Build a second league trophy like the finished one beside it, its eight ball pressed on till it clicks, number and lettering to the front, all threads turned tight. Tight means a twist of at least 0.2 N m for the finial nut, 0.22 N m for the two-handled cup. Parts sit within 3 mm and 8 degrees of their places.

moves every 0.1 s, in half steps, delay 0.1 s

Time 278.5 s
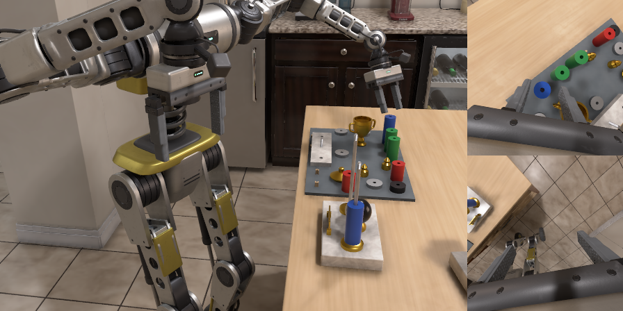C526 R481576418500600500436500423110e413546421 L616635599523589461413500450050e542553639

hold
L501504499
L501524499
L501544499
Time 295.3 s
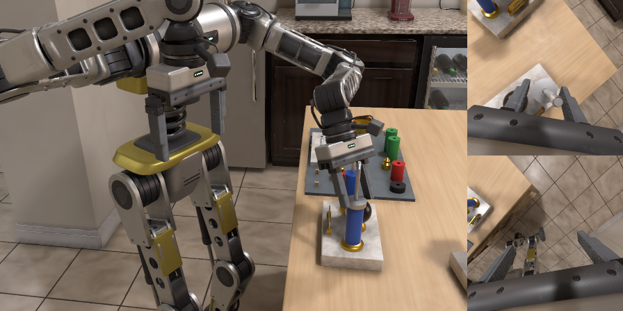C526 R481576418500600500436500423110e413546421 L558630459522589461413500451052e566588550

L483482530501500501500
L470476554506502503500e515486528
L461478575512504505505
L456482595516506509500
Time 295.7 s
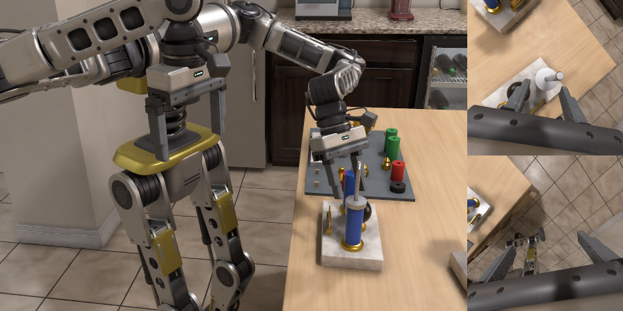C526 R481576418500600500436500423110e413545421 L553626468521590463413500451054e569586556

L461488608517506511500
L478496613519508509500
L499504616519510509500
L525510612519510509500
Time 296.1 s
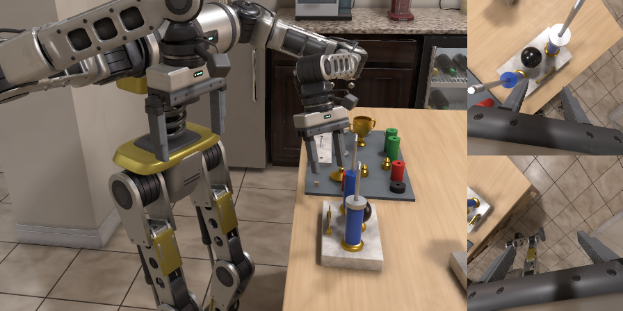C526 R481576418500600500436500423110e413545421 L547624490513595473410500456057e573584571

L547512606517512508500
L558514599513512507500
L564514596512512505500
L564514596509512502500
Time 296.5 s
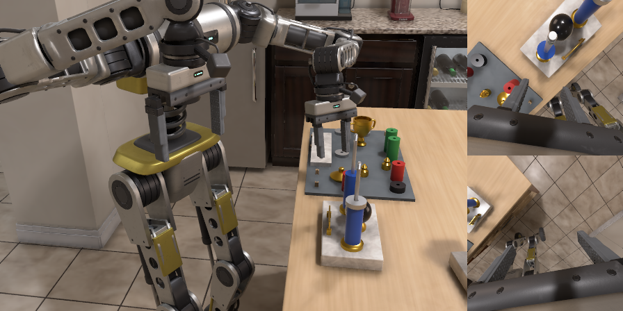C526 R481576418500600500436500423110e413545421 L558626512507598483407500464057e572580594

L561514596506512503500
L555512600503512500500
L551512601501512499500
L544510603499510499500
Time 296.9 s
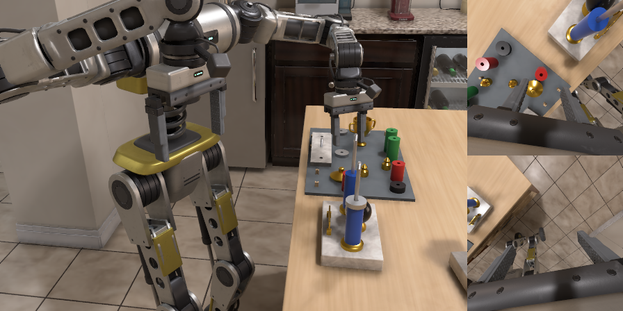C526 R481576418500600500436500423110e413545421 L570629534504599486404500473057e565572616

L538506603496510499500
L530504606494510497500
L523504611493510499500
L516504613491510498500e416432564
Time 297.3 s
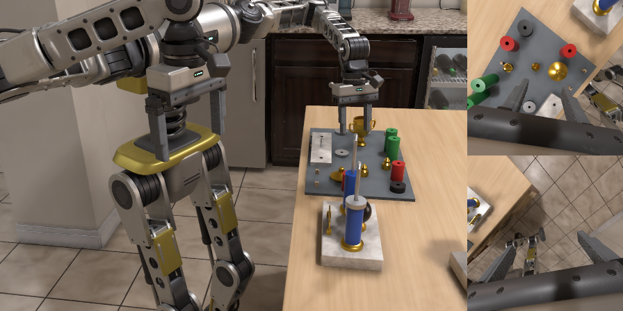C526 R481576418500600500436500423110e413545421 L578631556504598482402500480057e550558634

L512502611491508498500
L505502610489508498500
L499504610489508498500
L499506610489508498500
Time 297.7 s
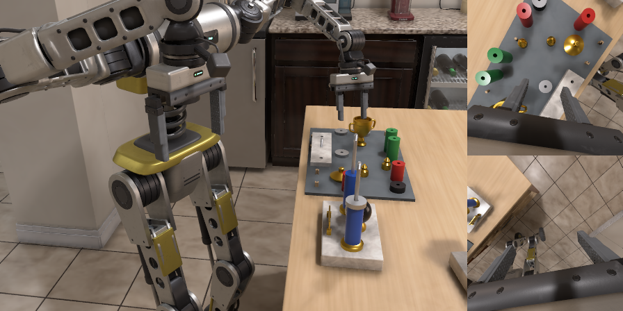C526 R481576418500600500436500423110e413545421 L580631580504596474401500485057e532545643

L498510609489508498500
L499520608487508499500e448506518
L499534602487510499500e468524514
L505556589487512499500e493542510
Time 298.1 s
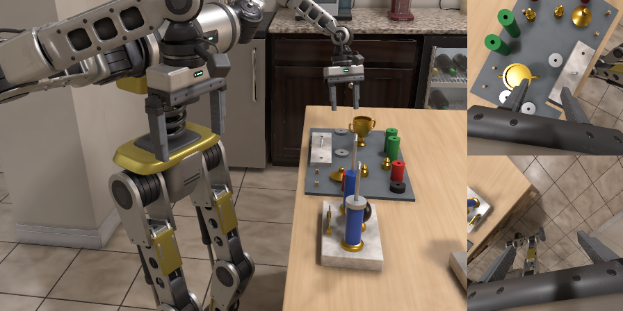C526 R481576418500600500436500423110e413546421 L580634603504593465400500490057e522545647

L510574575487512499500
L515578555490512499500
L513568539493510499500
L508540521496506499500
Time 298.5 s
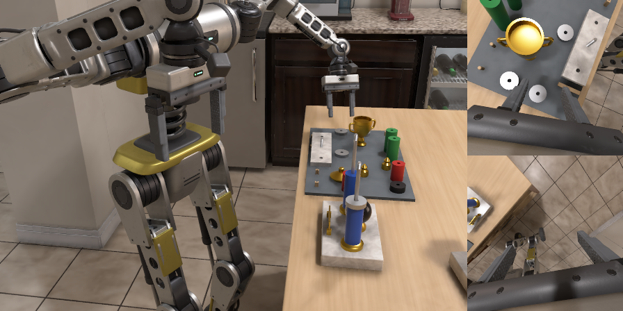C526 R481576418500600500436500423110e413546421 L583649618501590456400500498057e527555647

hold
hold
L500500500
L500504500
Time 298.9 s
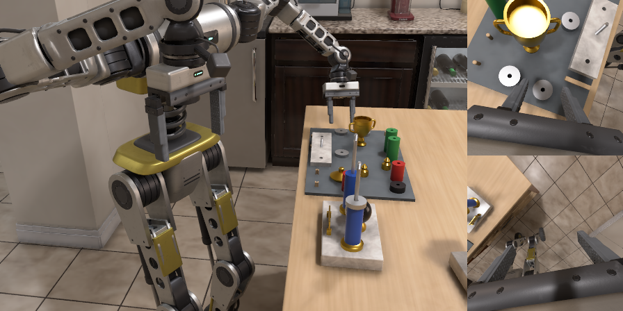C526 R481576418500600500436500423110e413546421 L583653620501589455400501500057e528557647

L500516500
L501528501
L501536501501500501500
L500534500
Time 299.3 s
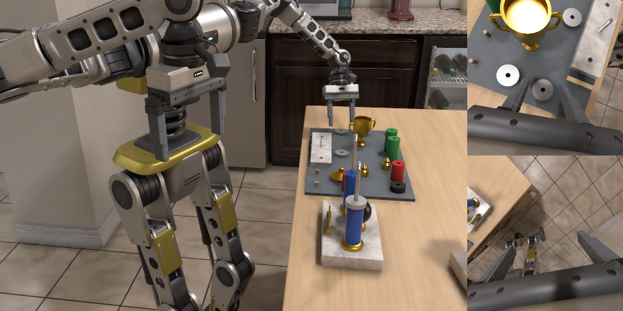C526 R481576418500600500436500423110e413546421 L583657620501589455400501500057e531559646

L500522500
L500510500
hold
hold
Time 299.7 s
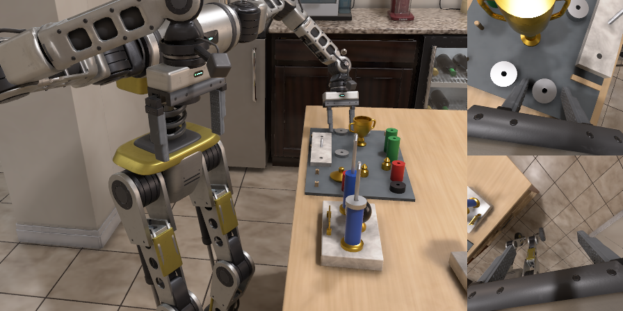C526 R481576418500600500436500423110e413546421 L583661620500589455400500500057e533560645

L500500500500500500491
L500500500
hold
hold
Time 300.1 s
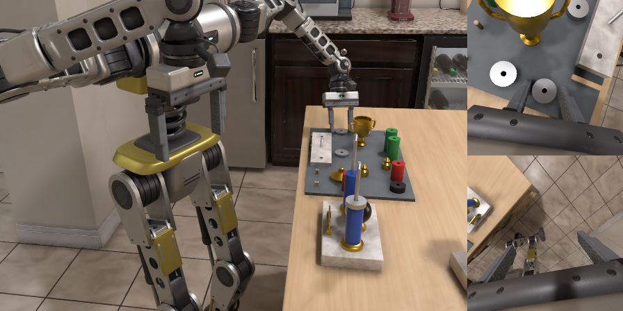C526 R481576418500600500436500423110e413546421 L583661620500589455400500500048e533560645

L500500500500500500482
hold
hold
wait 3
L500486500
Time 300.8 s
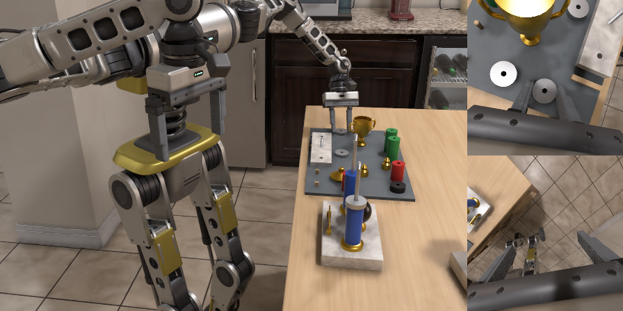C526 R481576418500600500436500423110e413546421 L583661620500589455400500500040e533560645

L498470496
L485450481500502500500
L473434462500506500500
L464426445500506500500e450464513
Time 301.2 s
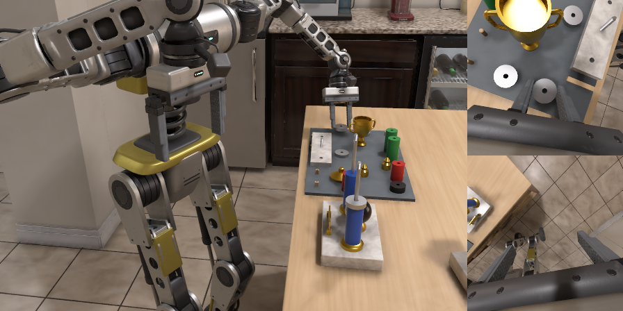C526 R481576418500600500436500423110e413546421 L581653617500590456400500501040e527554647

L462428429499506501500
L468434416499506501500
L479440407
L492448403499504499500
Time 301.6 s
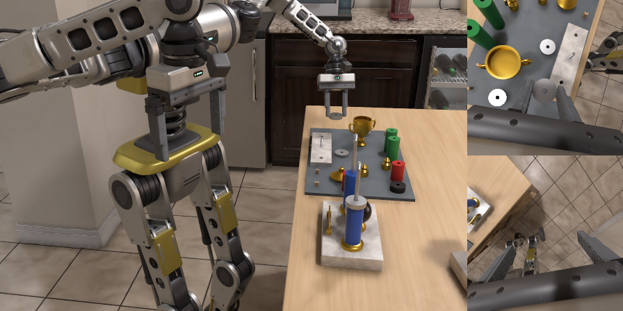C526 R481576418500600500436500423110e413546421 L574638601498590456400500505040e521547648

L500454400499504499500
L507460395499504501500
L508464393499504501500
L510466395
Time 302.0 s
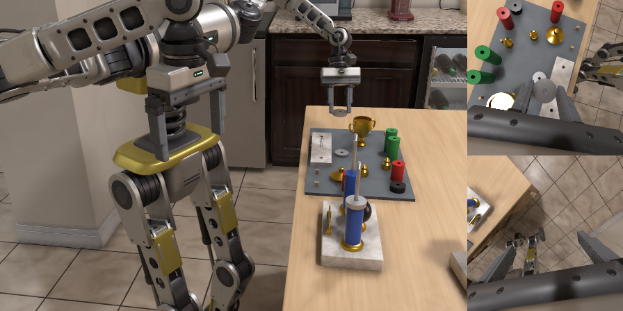C526 R481576418500600500436500423110e413546421 L574628579496590456400500509040e529546645

L510464395499502499500e560532479
L508466393e564540475
L505466394500500500500
L498468395
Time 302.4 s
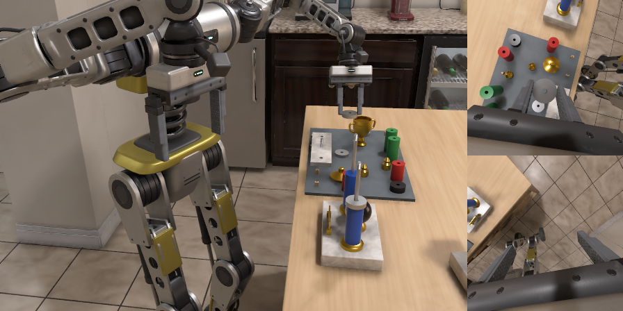C526 R481576418500600500436500423110e413545421 L576621557496589456401501510040e543554639

L496466395
L490464396500498500500
L484464396500496500500
L479466396500494500500
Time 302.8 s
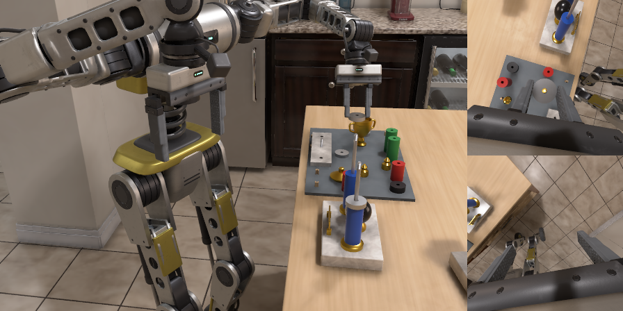C526 R481576418500600500436500423110e413545421 L574614534496590456400500510040e559563626

L474466398500492500500
L469464398500492500500
L465466402500492500500
L468468414497492500500
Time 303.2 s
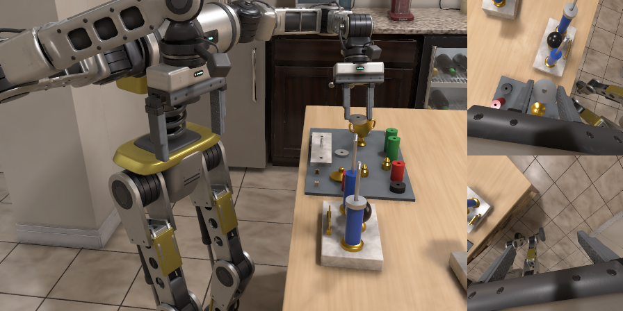C526 R481576418500600500436500423110e413545421 L568606512498590456400500504040e571570604

L473474429497492500500e526496421
L484486458e515494454
hold
L500500500
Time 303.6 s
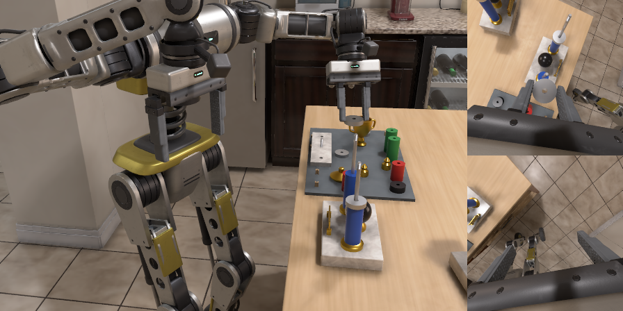C526 R481576418500600500436500423110e413546421 L563602500501590456400501500040e575569594

hold
L499500499
L499502486
L500504473
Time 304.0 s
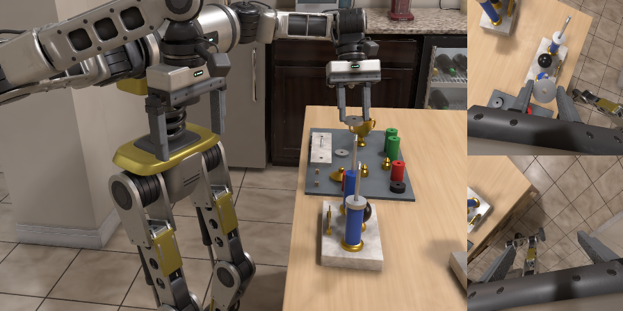C526 R481576418500600500436500423110e413546421 L563602499500589455400500500040e575570592

L501504469
L502506474
L501508484
L500510492
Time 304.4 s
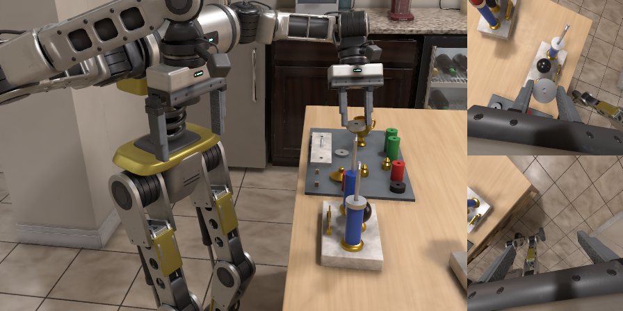C526 R481576418500600500436500423110e413546421 L563603494500590455400500500040e576571587

L500512494
L500514497
L501512499
L500510500
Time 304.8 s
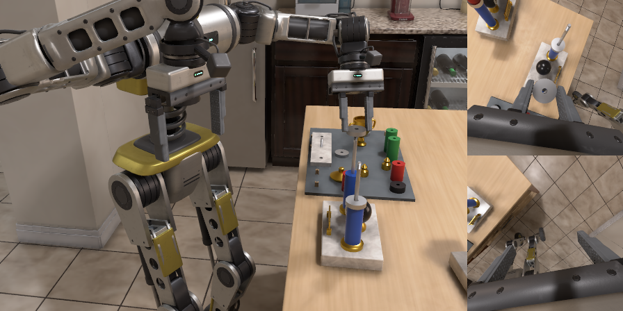C526 R481576418500600500436500423110e413546421 L563606493500589455400500500040e576572587

L500506500
hold
L500500500
hold
L500504500
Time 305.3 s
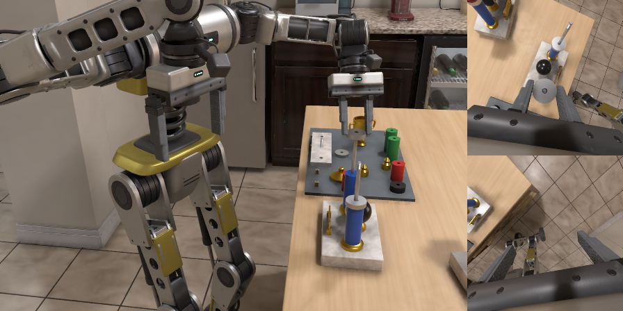C526 R481576418500600500436500423110e413546421 L563607493500589455400500500040e575572587

L500526500
L500554500
L500572500
L500578500
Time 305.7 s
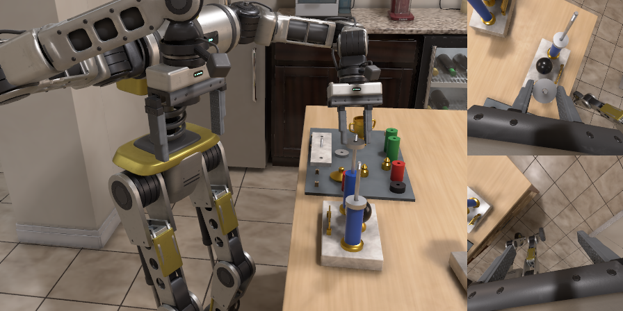C526 R481576418500600500436500423110e413546421 L563616493500590455400500500040e575576588

L500574500
L500562500
L500538500
L500516500500500500513
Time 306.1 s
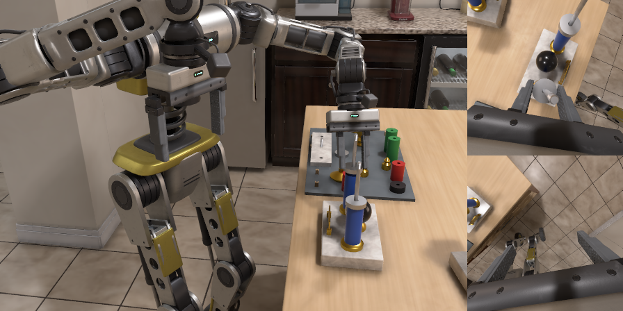C526 R481576418500600500436500423110e413546421 L563629493500589455400500500040e573582589

hold
hold
hold
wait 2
L499490516
